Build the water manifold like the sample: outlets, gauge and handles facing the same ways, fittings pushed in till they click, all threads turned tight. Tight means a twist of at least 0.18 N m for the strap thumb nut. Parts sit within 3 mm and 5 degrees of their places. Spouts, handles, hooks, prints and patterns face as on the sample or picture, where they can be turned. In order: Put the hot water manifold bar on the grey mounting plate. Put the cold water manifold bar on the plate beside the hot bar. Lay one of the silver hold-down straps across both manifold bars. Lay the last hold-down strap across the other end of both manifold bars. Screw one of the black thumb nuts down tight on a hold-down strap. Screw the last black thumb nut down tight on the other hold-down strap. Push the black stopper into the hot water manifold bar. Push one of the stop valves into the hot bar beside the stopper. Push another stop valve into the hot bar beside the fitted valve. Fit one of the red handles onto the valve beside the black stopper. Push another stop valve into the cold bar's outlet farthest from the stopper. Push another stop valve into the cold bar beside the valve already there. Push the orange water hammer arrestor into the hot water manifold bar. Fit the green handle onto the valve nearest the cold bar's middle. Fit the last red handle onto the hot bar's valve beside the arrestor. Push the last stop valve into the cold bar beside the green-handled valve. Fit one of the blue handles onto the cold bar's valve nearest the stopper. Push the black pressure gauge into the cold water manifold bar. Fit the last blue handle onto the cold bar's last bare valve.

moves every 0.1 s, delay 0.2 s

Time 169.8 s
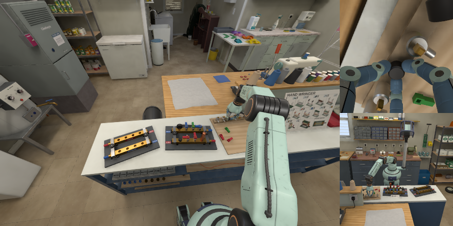C547 R616666395500600500513500401018t500483646i515508647m485508647e584571321 E494547

R495471499500499500500t500530479i464479467m536479467
R485465498500497500500
R470469495499493500500t500529480m536478466
R454481491499489500500
R443491488500486500500
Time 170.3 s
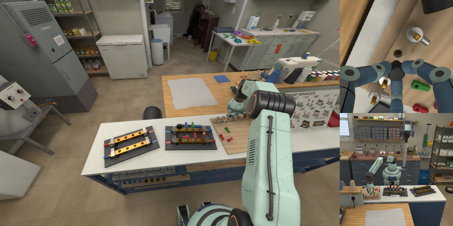C547 R613655394500600500515500401016t500484645i514508646m486509646e581563319 E494547

R439495488500484500500
R440496488499483500500
R440496487499482500500
R439496487500481501500
R439496488500480501500
